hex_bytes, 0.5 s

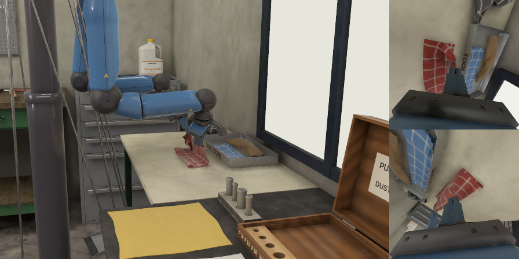R 20 395 1511, -8 79 60, -48 50 -72, 2. L -22 394 1692, 48 87 10, 85 -49 18, 2. Base. Camera 1289, 0 23 97, 100 -1 0

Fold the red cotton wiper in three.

800800800800800800FFF89D8117F88497F9802F0F800800800
